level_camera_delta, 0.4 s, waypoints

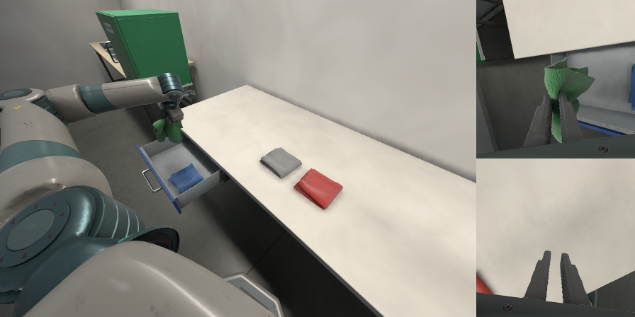R 592 363 107, 0 100 0, 6 0 -100, 18. L -331 416 655, -42 78 47, 52 63 -57, 13. Base. Head 32 46. Camera 1364, 0 72 69, 100 0 0

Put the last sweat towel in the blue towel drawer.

L431527503506500507495
